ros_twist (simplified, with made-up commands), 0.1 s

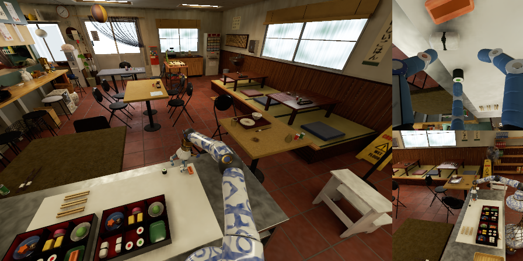R 703 3 879, 9 28 -96, -66 74 15, 69, tips 0 -42 147, 37 21 147, -37 22 146. Base. Camera 25 122 1597, 79 -27 -55, -32 -95 0

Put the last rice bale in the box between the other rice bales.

twist: {linear: {x: 0.061, y: -0.009, z: -0.015}, angular: {x: 0.08, y: -0.04, z: 0.01}}
gripper: {position: 0.069}
thumb: {thumb_x: 0.000, thumb_y: 0.000, thumb_z: 0.000}
index: {index_x: 0.000, index_y: 0.000, index_z: 0.000}
middle: {middle_x: 0.000, middle_y: 0.000, middle_z: 0.000}
cmd_vel: {linear: {x: 0.000, y: 0.000}, angular: {z: 0.00}}
